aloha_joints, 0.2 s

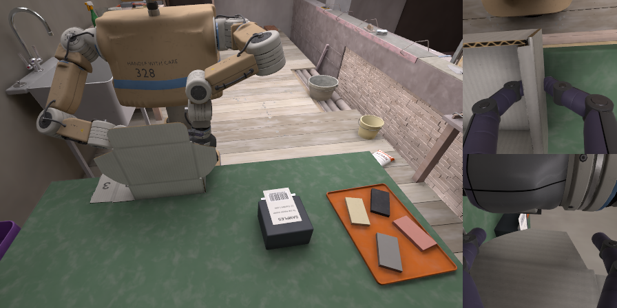R joints 50 20 -71 97 -14 -4 52, 417 116 160, 26 96 -13, 3 13 99, 119, tips 0 -68 146, 0 67 147. L joints 98 14 -109 105 -67 2 88, 347 114 28, -1 -8 -100, 3 100 -8, 2, tips 0 10 144, 0 -9 144. Torso joints 464. Base. Camera 958 189 615, -75 3 -66, 9 99 -5
[1.707, 0.251, -1.909, 1.835, -1.161, 0.027, 1.542, 0.02, 0.000, 0.010, 0.144, 0.000, -0.009, 0.144, 0.877, 0.349, -1.247, 1.700, -0.249, -0.062, 0.905, 0.94, 0.000, -0.068, 0.146, 0.000, 0.067, 0.147, 0.464, 0.000, 0.000, 0.000]

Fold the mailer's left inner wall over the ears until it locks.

[1.700, 0.252, -1.914, 1.829, -1.157, 0.022, 1.535, 0.00, 0.000, -0.009, 0.134, 0.000, 0.018, 0.128, 0.899, 0.346, -1.250, 1.666, -0.283, -0.013, 0.919, 0.95, 0.000, -0.069, 0.147, 0.000, 0.068, 0.147, 0.464, 0.000, 0.000, 0.000]
